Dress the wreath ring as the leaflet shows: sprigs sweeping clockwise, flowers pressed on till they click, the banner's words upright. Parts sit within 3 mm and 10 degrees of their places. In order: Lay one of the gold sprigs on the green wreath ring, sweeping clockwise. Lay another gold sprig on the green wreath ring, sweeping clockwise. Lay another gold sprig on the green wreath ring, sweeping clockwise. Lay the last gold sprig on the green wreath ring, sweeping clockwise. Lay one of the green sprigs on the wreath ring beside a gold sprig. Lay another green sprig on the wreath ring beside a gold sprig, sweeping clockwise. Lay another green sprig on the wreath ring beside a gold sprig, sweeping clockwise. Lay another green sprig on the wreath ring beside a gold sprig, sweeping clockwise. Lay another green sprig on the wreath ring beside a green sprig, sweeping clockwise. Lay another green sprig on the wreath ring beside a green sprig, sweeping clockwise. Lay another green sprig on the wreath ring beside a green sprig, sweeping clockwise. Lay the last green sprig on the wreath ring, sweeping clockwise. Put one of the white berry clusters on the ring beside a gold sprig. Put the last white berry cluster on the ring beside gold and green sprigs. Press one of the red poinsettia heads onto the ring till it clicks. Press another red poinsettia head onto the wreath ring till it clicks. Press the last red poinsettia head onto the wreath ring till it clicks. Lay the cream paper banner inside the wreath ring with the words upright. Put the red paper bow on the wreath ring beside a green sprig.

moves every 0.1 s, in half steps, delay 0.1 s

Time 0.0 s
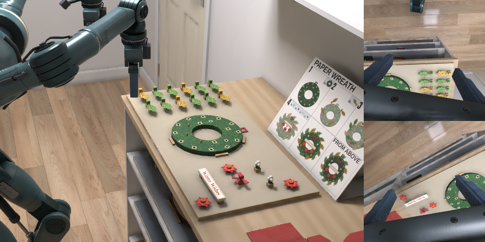C530 R472662574500600500492500600110e435618511 L432662652501600499492501600110e376605703

hold
B504500499
B514501497
B528502495
B541502492
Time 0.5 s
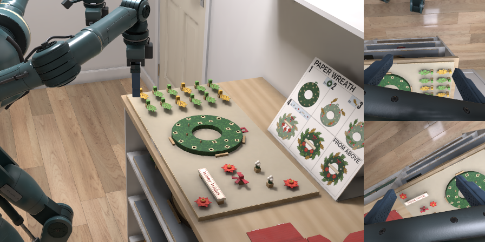C530 R475662574500600500493500600110e437618511 L436662652501600500492501600110e379605703

B551502490
B557503488
B560503488
B560503488
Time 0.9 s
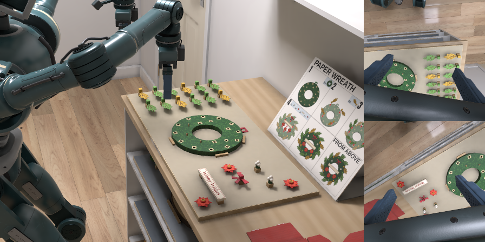C530 R498662573500600500496500600110e455618511 L461662652501600499495501600110e403605705

B556503489
B548503490
B539502492
B527501495
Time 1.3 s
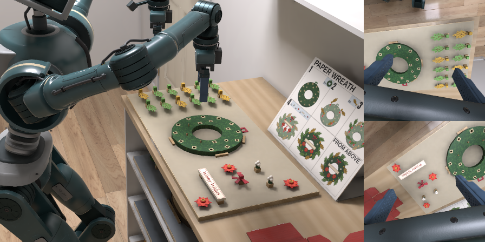C530 R521662571499600500500500600110e477618511 L487662652501600499499501600110e432605706

B513500498
hold
hold
hold
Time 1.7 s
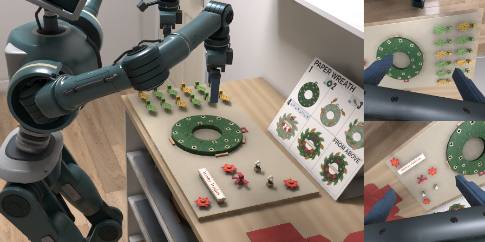C530 R525662571500600500500500600110e484618510 L492662651501600499499501600110e440605706

hold
hold
hold
R493500492 L493512512500508500460
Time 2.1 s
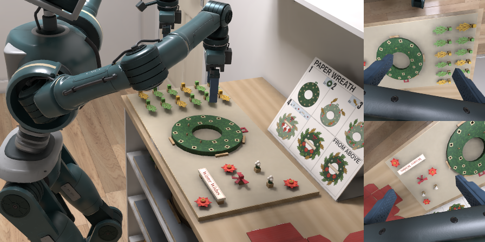C530 R525662571500600500500500600110e483618510 L491662651501600499499501600110e440605706

R488500483 L488528526500518500460
R480500474 L478548541502530501460
R471498465 L470562555502540501460
R468498457 L465570561502546501460
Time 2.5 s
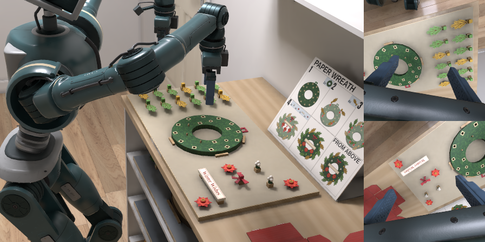C530 R522662566500600500500500600110e482618506 L488670658500600500516500599086e438611712

R466500456 L464574566502548501460
R466502456 L464574569503548502460
R467500454 L463576570503548502460
R467500454 L464576569503548502467
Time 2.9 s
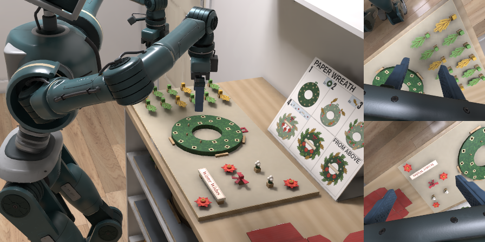C530 R515662557500600500500500600110e476619495 L480686673500600501550499587050e429633724

R466500456e466502459 L466576567503550502500e442676506
R466500456 L466578567503550502500e431656487
R466500456 L463578567503548502500e417608476
R466500453 L463578567502544504500e410558476
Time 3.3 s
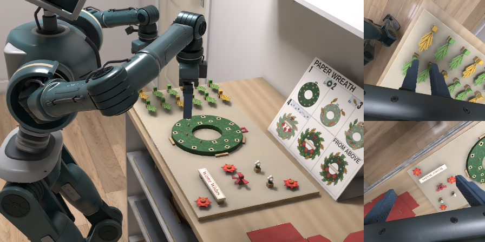C530 R507662547500600500500500600110e469620486 L473703687500600502578499562021e415669726

R467498454 L466574563503540502500e418520479
R469498458 L473552550503534502500e441504485
R472500461 L483526535503524502500e466506489
R479502468 L494514518502512501500
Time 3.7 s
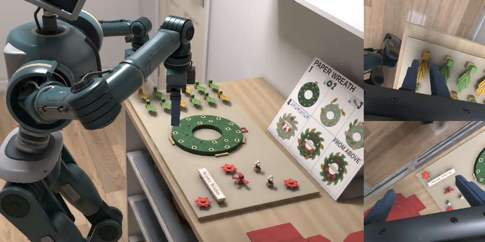C530 R500662537500600500500500600110e461623477 L466717699498600504592500538021e398677721

R484500478 L498512506
R492500491
R497500498
hold
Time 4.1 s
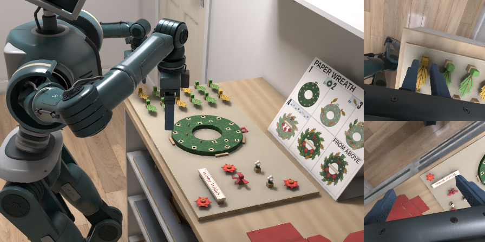C530 R497662534500600500500500600110e457625473 L466719700498600504594500535021e396678720

hold
L504514498
L506528495
L505530496
L500526500500500500493
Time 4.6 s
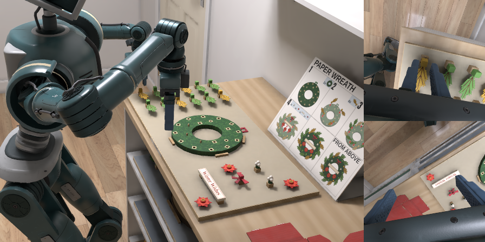C530 R497662534500600500500500600110e457625473 L467722700498600504594500535021e397678720

L500522500
L500516500
L500508500
hold
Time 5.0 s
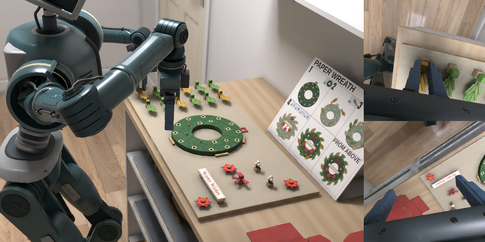C530 R497662534500600500500500600110e457625473 L467726700498600505594500535014e396678720

hold
L500502500500500500497
hold
L500502500
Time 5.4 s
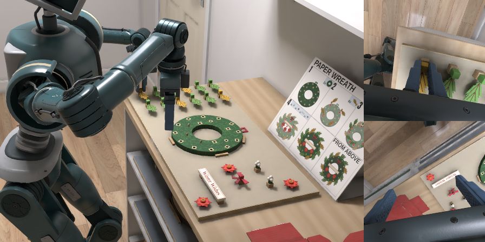C530 R497662534500600500500500600110e457625473 L467727700498600505594500535013e396678720

hold
hold
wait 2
L500496500
L500492500
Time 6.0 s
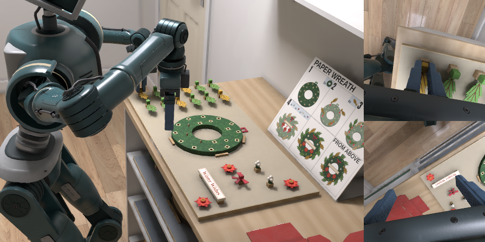C530 R497662534500600500500500600110e457625473 L467727700498600505594500535012e396678720

L500484500
L500478500
L501470498
L502464497500496500500
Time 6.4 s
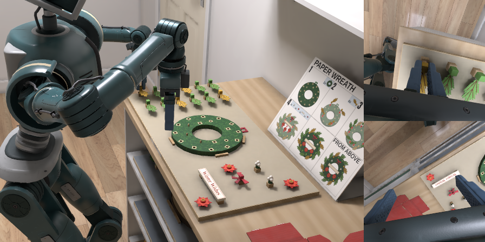C530 R497662534500600500500500600110e457625473 L467724700498600504594500535012e396678720

L509468489501484498500
L517476475501468498500
L527486455500444497500e551466522
L535496441501426496500e565446528
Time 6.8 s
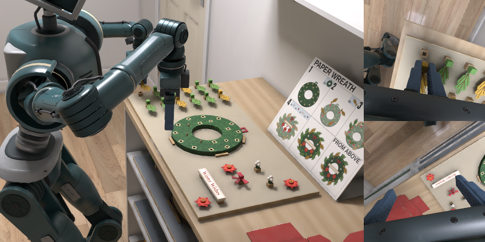C530 R497662534500600500500500600110e457625473 L469717697499600505588499547012e401676722

L541500431501414496500e585418528
L544500428499408494500
L544500428498404496500
L545500426498402496500e618368483
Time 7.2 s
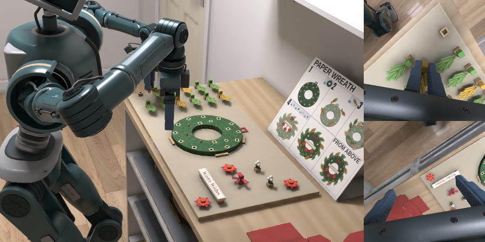C530 R497662534500600500500500600110e457626473 L477717683499600504546497589012e419659727

L547502427499406494500e613394466
L546502424498404496500e610422454
L546500424498404496500e600440446
L546500424498404496500e593444436
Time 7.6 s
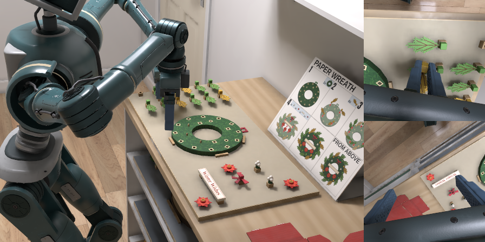C530 R497662534500600500500500600110e457625473 L487717667499600503475496597012e444634720

L546500424498406496500e585448430
L548500426498406496500
L545504429498410496500
L540508435498416496500e556500445
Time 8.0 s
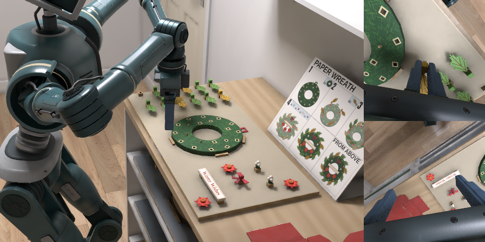C530 R497662533500600500500500600110e457625473 L497717651499600502418498557012e464623705

L532510449498434496500e542508459
L521512466498456499500
L512512481498476499500
L502510494
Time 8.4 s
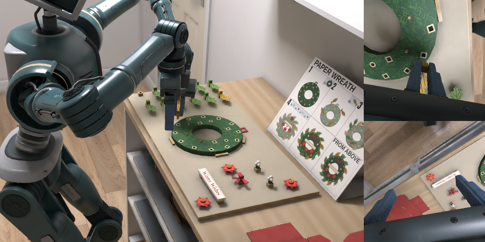C530 R497662534500600500500500600110e457625473 L504719639500600501401500511012e474623695

L499506502
hold
hold
hold
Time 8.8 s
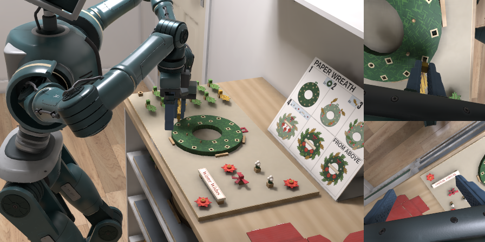C530 R497662534500600500500500600110e457626473 L504720639500600500400500508012e475624694

L500502500
L498506499497500500500
L500508497496500499500
L498508499496500499500
L500510500497500500500
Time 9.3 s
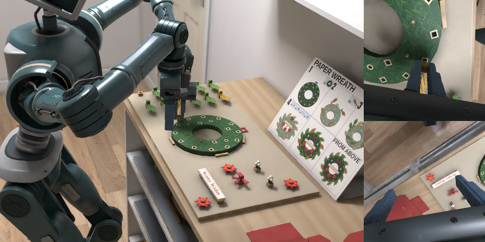C530 R497662534500600500500500600110e457626473 L504721638501600498400501508012e475625694

L500512500
L500512500
L500512500
L500510500
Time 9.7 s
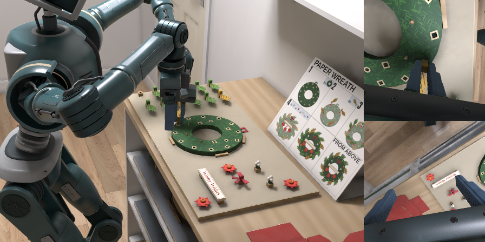C530 R497662534500600500500500600110e457626473 L504724638500600497400500508012e475626695

L500510500
L500512500
L500510500
hold
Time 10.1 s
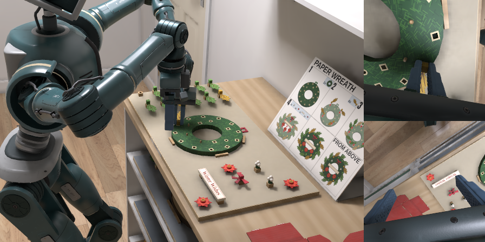C530 R497662534500600500500500600110e457626473 L504726638500600497400500508012e476627694

hold
L500500500500500500510
hold
hold
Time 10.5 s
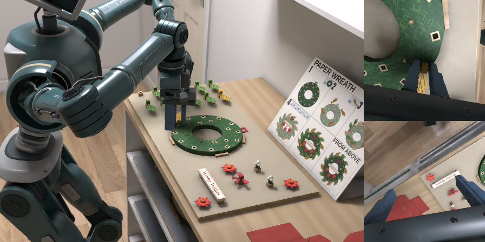C530 R497662534500600500500500600110e457626473 L504726638500600497400500508022e476627694

hold
L500496500
L500478500
L500462503
L500468520500494500500
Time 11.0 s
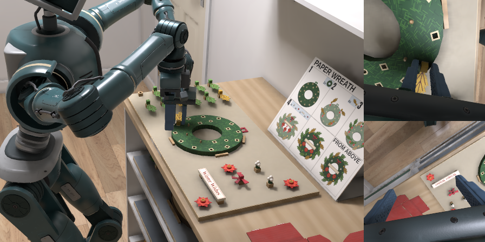C530 R497662534499600500500500600110e457626473 L504725638500600497400500508022e475626694

L498486544502488501500
L498496574503480502500
L498500597504476501500e442512561
L496500613504472501500e431520566
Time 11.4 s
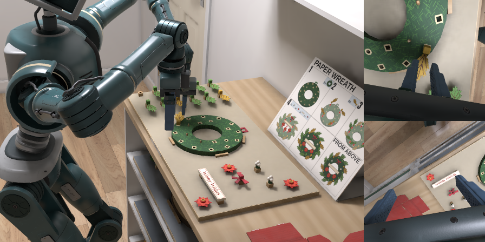C530 R497662533499600500500500600110e457626473 L504720648500600498400500499022e468625701

L496500619506468502500e429522562
L497500614507470501500
L497502604507472501500
L498500584504478501500
